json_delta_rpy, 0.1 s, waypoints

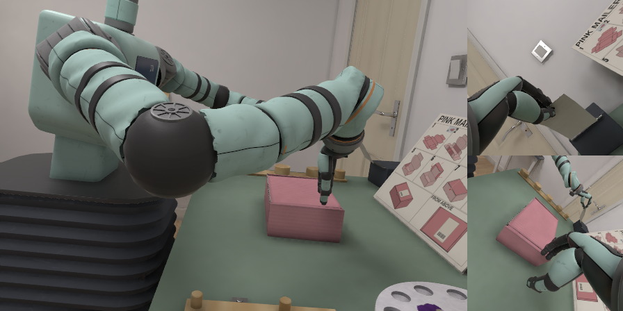R 495 -188 927, 0 2 -100, 23 97 2, 45, tips 13 10 104, 18 68 105, 4 68 105. L 710 341 968, 79 6 -61, -61 -6 -79, 0, tips 13 -35 104, 18 -43 105, 4 -44 105. Base. Camera 324 -799 1117, 0 98 -21, 100 1 8

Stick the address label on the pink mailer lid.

{"right": {"position": {"x": 0.6, "y": -0.1, "z": -0.3}, "rotation": {"roll": -0.2, "pitch": -0.2, "yaw": -0.6}, "thumb": {"thumb_x": 0.0, "thumb_y": 0.8, "thumb_z": 0.0}, "index": {"index_x": 0.0, "index_y": -0.2, "index_z": 0.0}, "middle": {"middle_x": 0.0, "middle_y": 0.3, "middle_z": -0.1}}, "left": {"position": {"x": -0.1, "y": 0.0, "z": 0.0}, "rotation": {"roll": -0.1, "pitch": -0.6, "yaw": -0.1}, "thumb": {"thumb_x": 1.9, "thumb_y": -11.2, "thumb_z": -4.8}, "index": {"index_x": -1.8, "index_y": 8.8, "index_z": -4.2}, "middle": {"middle_x": 0.1, "middle_y": 4.3, "middle_z": -2.3}}, "base": {"forward": 0.9, "left": -0.1, "turn_left": 0.0}}
